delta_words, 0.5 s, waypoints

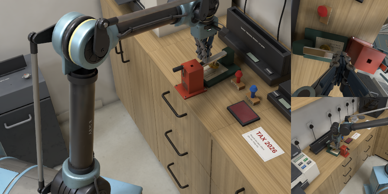R 129 1004 1250, -1 100 0, -84 -1 -54, 0. Camera 1911, -6 69 72, 100 8 0

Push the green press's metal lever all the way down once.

R right 5 up 19 away 3 tipaway 0
